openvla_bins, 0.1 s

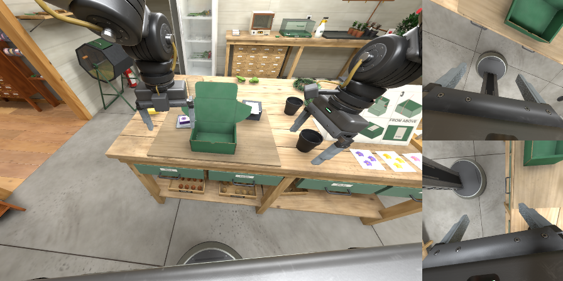R 262 6 392, -21 67 71, -8 -73 68, 110. L -116 -47 411, 0 68 74, 100 -5 5, 110. Base. Camera 580, 0 -68 -74

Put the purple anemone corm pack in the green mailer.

128 128 128 128 128 128 255 128 128 128 128 128 128 255 131 128 128
